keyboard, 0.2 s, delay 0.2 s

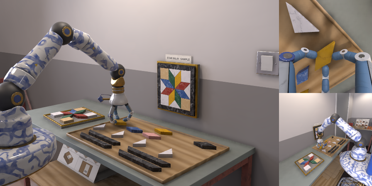R -111 464 1439, 0 100 0, 59 0 81, 39, tips 0 -31 132, 22 13 132, -22 13 132. Base. Camera 491, -1 22 98, 100 2 0

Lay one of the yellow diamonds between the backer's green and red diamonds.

> r6 x15
